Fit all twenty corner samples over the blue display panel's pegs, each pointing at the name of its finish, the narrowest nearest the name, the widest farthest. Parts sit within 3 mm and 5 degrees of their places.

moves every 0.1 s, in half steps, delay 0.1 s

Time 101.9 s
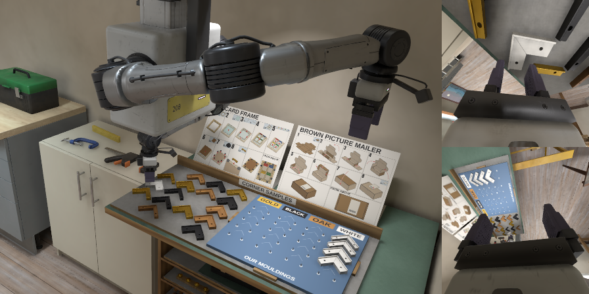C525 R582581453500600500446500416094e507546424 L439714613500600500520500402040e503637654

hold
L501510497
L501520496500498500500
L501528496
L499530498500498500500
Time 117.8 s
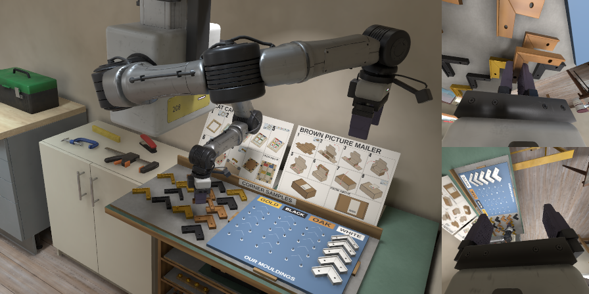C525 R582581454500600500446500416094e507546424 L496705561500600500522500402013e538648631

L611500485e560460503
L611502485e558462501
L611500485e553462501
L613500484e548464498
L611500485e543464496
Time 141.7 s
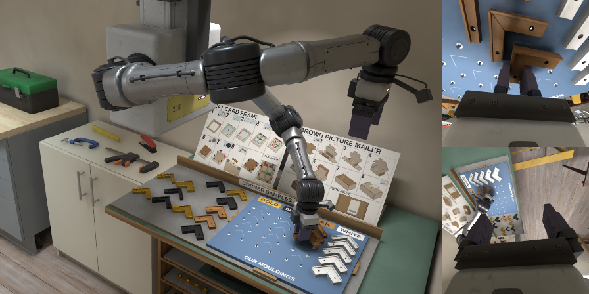C525 R582581453500600500446500416094e507546424 L583714530500600500521500402021e570638604

L500516500
L500514500
L500512500
hold
L500502500
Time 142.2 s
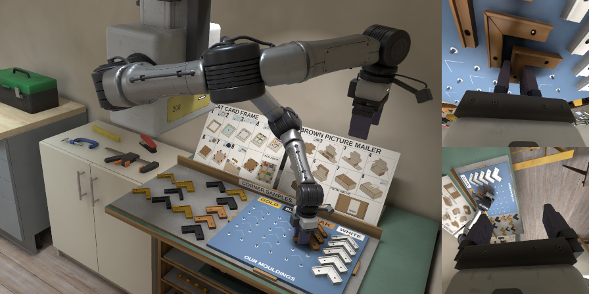C525 R582581454500600500446500416094e507546424 L583718530500600500522500402021e569640603

hold
hold
L500502500500500500510
L500502500500500500504
hold
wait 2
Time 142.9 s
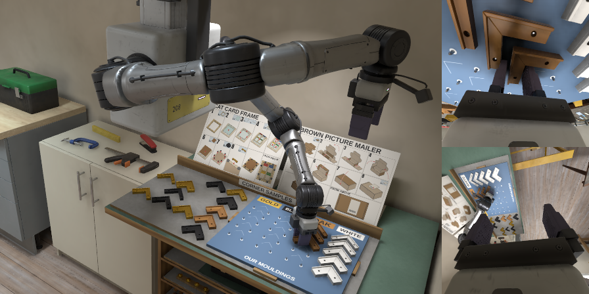C525 R582581454500600500446500416094e507546424 L583719530500600500522500402031e569640603

hold
hold
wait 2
L500484500
L500468500
L496456501
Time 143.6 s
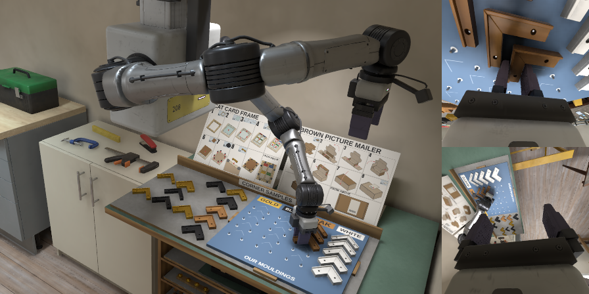C525 R582581453500600500446500416094e507546424 L582717530500600500521500402025e569639604

L485456505
L460460514
L433470521500500500511e497492533
L412484528
L400494530
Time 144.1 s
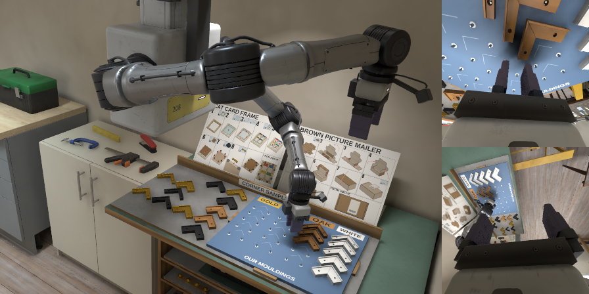C525 R582581454500600500446500416094e507546424 L573707533500600500521500402026e570637610

L395500532
L395500532
L397500533e471516525
L397500531e469516521
L395502532e464520519
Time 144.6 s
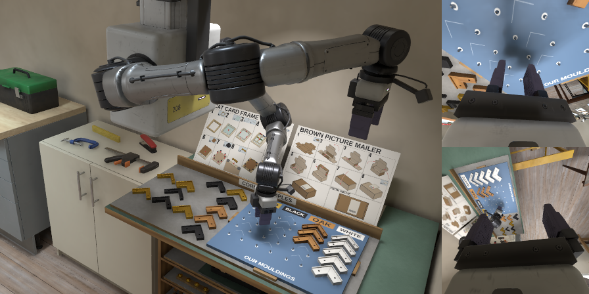C525 R582581453500600500446500416094e507546424 L546706541500600500522500402036e562640618

L395502532e458522519
L395500532e457524517
L395500532e454526514
L395504532e450528513
L397510531e445528513
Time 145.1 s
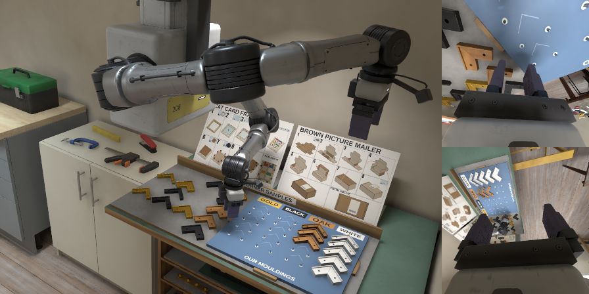C525 R582581453500600500446500416094e507546424 L519707549500600500522500402036e552646622

L402516529e446524510
L414522526e449522507
L433524521e460518505
L453524516
L475518508
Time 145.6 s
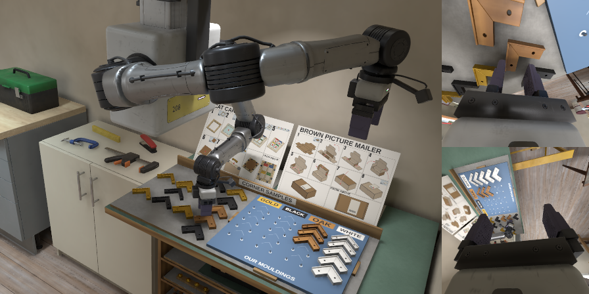C525 R582581453500600500446500416094e507546424 L497711555500600500522500402036e539652624

L492512503
L500506500
L500504500
hold
hold
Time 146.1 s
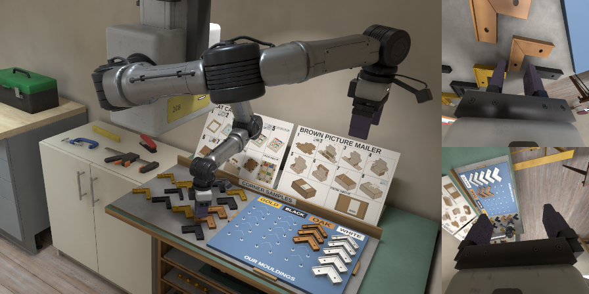C525 R582581454500600500446500416094e507546424 L495714556500600500522500402036e536653625

hold
L500510500
L497520499
L497528499
L499530498
L500524500
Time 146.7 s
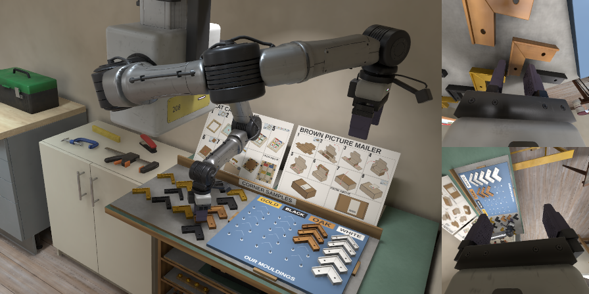C525 R582581453500600500446500416094e507546424 L494718556500600500522500402036e535654624

L500516500
L500508500
hold
hold
L500500500500500500464
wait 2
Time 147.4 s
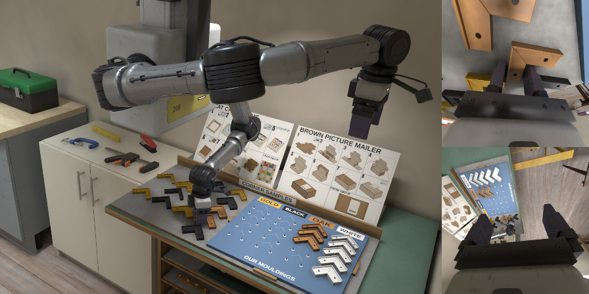C525 R582581454500600500446500416094e507546424 L494721556500600500522500402036e534654624

hold
hold
hold
hold
hold
L500484500
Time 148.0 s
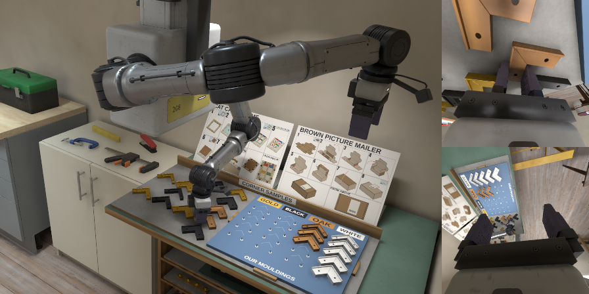C525 R582581454500600500446500416094e507546424 L494721556500600500522500402025e534654624

L500468500e511494502
L506456498
L514452493
L537454483
L560460471
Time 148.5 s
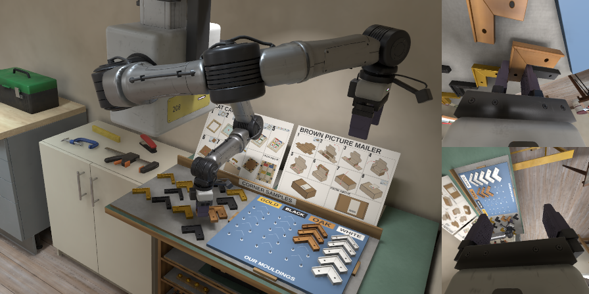C525 R582581454500600500446500416094e507546424 L496712555500600500522500402025e537653624

L582472461e550486481
L591482456e555484477
L594492455e553482475
L594498455e548482475
L594500455e546484474
